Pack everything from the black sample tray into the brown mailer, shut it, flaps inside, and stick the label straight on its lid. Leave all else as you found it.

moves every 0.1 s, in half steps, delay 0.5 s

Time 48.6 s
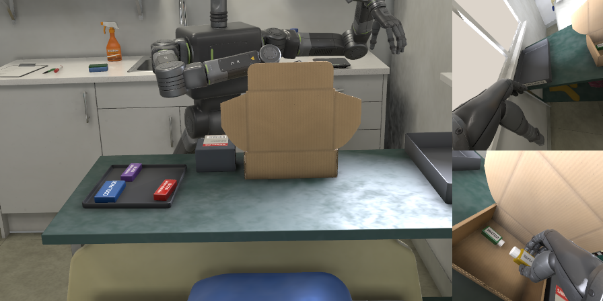C518 R538626678499600500502500400025t515527625i521567625m504567626r488565622l472563610e460588694 L634582759500600500456500590096t515512623i521394624m504394625r487393622l472396602e625588835

R494498499498500498500
hold
hold
hold
hold
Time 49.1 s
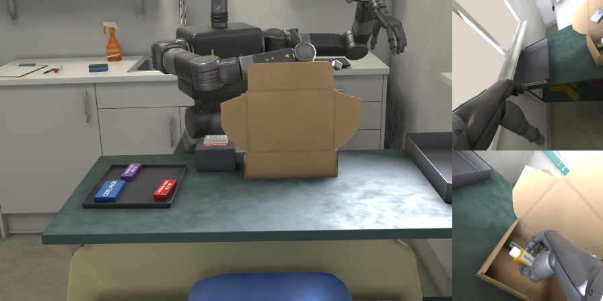C518 R561626681499600501495501400025t515527625i521567625m504567626r488565622l472563610e483586702 L635582759500600500456500590096t515512623i521394624m504394625r487393622l472396602e625588835

hold
R496496501
hold
R496496501
hold
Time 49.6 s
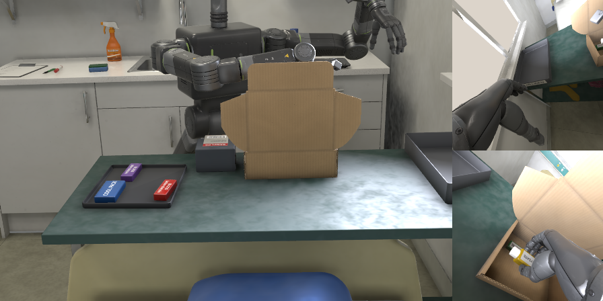C518 R561626681500600500495500400025t515527625i521567625m504567626r488565622l472563610e483586702 L634582759500600500456500590096t515512623i521394624m504394625r487393622l472396602e625588835

Rt499515496
R498504502
R498540502
R498580502
R496602501
R496594499e499546506
R498574500
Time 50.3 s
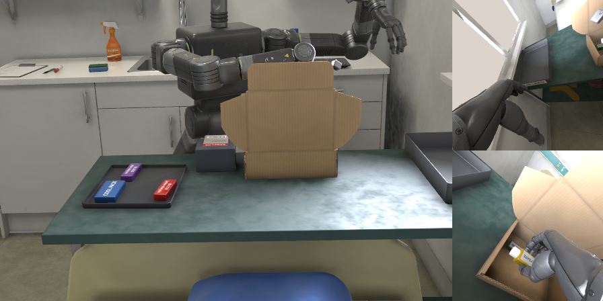C518 R561626681500600500495500400025t515527625i521567625m504567626r488565622l472563610e483586702 L634582759500600500456500590096t515512623i521394624m504394625r487393622l472396602e625588835

R498546502
R498520502
hold
hold
R498498502
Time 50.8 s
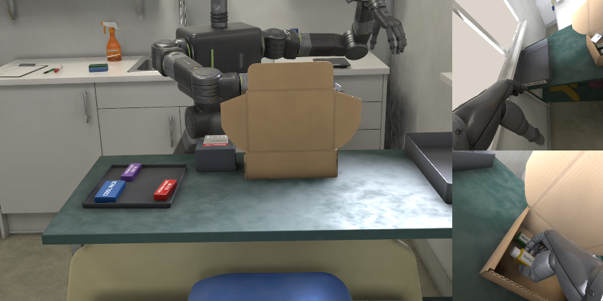C518 R561646681500600500495500400025t515527625i521567625m504567626r488565622l472563610e482596702 L634582759500600500456500590096t515512623i521394624m504394625r487393622l472396602e625589835

hold
Rt500507498i500496499m500498499r500498499
Rt501500500i500499500m500499500r500499500
Rt500499500i500501500m500501500r500501500l500501500
Rt500499500i500502500m500502500r500502500l500502500
Rt499499500i500503500m500503500r500503500l500503500
Rt499498500i500503500m500503500r500504500l500504500
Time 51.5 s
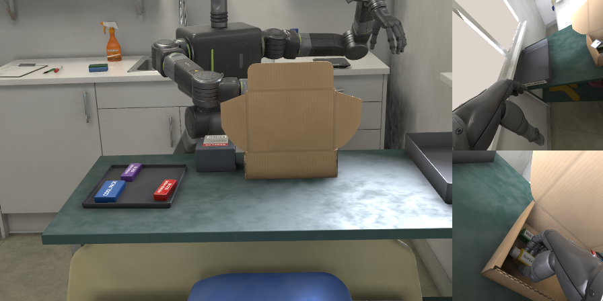C518 R561650681500600500495500400025t515527625i521567625m504567626r488565622l472563610e482599703 L634582759500600500456500590096t515512623i521394624m504394625r487393622l472396602e625589835

Rt500493500i500507500m500507500r500508500l501510500
Rt500494500i500504500l501511500
Rt500496500
hold
hold
hold
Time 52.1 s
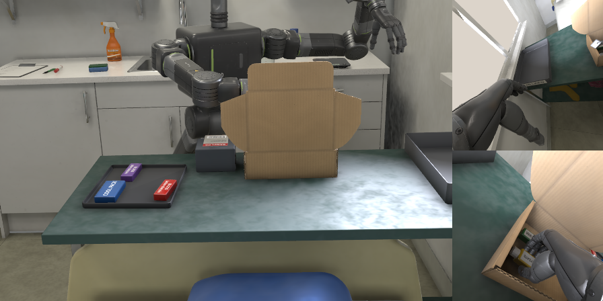C518 R561650681500600500495500400032t515523625i521571625m504570626r487569622l472567610e482599703 L634582759500600500456500590096t515512623i521394624m504394625r487393622l472396602e625589835

R496488499
R496472499
R498446500
R498420502
R492404501500498500500e497448492
R478406499500496500500e484448486
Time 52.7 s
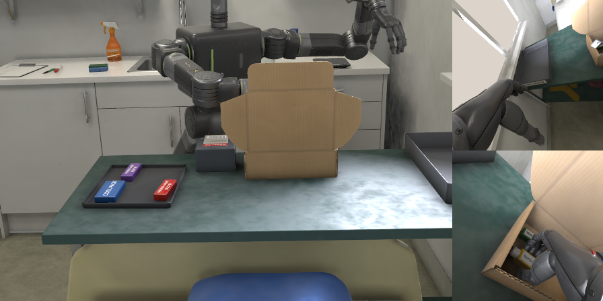C518 R561650681500600500495500400042t515518625i521575625m504575626r487575622l473577610e482599703 L634582759500600500456500590096t515512623i521394624m504394625r487393622l472396602e625589835

R452428496500492500500e455464476
R420460492500484500500e418486463
R397482489500478500500
R384494489502474500500
R384496491502474500500
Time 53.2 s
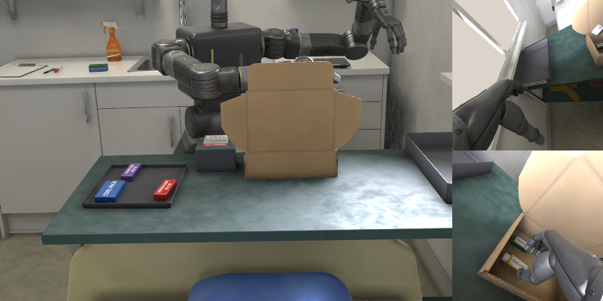C518 R560634681500600500496500400042t515518625i521575625m504575626r487575622l473577610e482592702 L634582759500600500456500590096t515512623i521394624m504394625r487393622l472396602e625588835

R386498491502476500500e369502487
R386498489500476500500
R384498489500474500500
R382498489500474500500
R382496489500476500500
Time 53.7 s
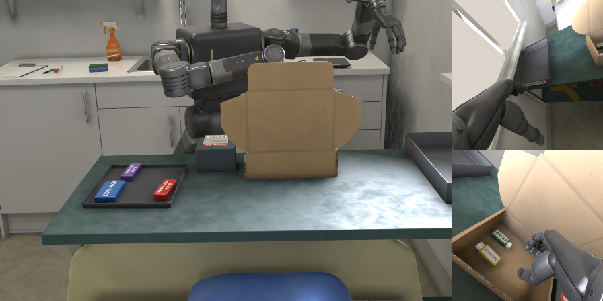C518 R538626679500600500512500401042t515518625i521575625m504575626r487575622l473577610e460588694 L634582758500600500456500590096t515512623i521394624m504394625r487393622l472396602e625589835

R382496489500476502500
R384498489502476502500e370488554
R385498487502474500500e374484566
R385496487500474500500
R388496479500474500500
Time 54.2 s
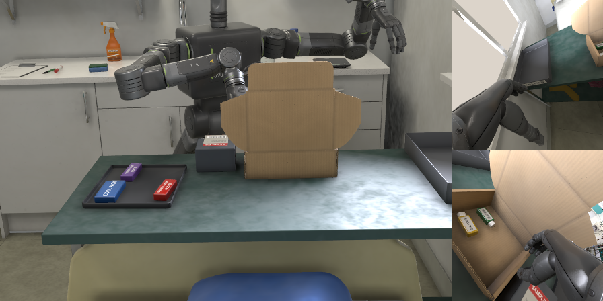C518 R507626676501600499535499406042t515518625i521575625m504575626r487575622l473577610e419590696 L634582759500600500456500590096t515512623i521394624m504394625r487393622l472396602e625588835

R391498466500472500500
R395500452502468500500
R398500445500464500500
R401498441500464500500
R403500439500464500500
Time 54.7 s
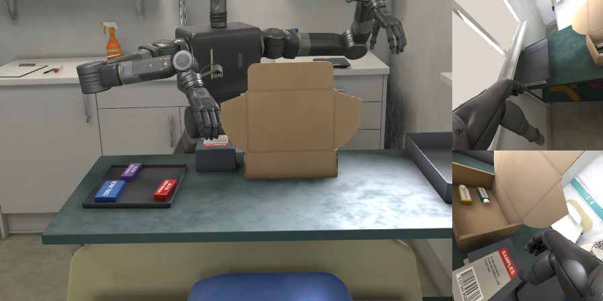C518 R482626673500600499553500415042t515518625i521575625m504575626r487575622l473577610e394587709 L634582759500600500456500590096t515512623i521394624m504394625r487393622l472396602e625588835

R405502439500464500500
R408506444500462500500
R414508449498460500500
R418514449498460502500
R418516449498460502500
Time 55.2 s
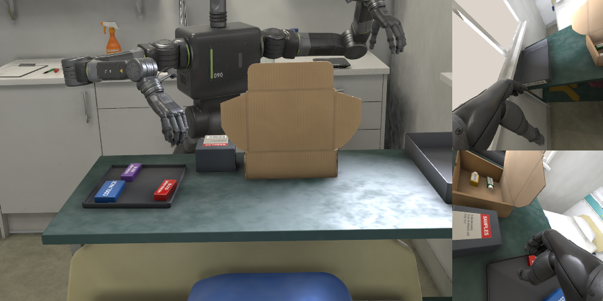C518 R456626661500600500574500433042t515518625i521575625m504575626r487575622l473577610e378585725 L634582759500600500456500590096t515512623i521394624m504394625r487393622l472396602e625588835

R418516449500460502500e536508456
R420514451500460502500e545506451
R426512452500462502500
R436512462500468502500
R462506479500482500500
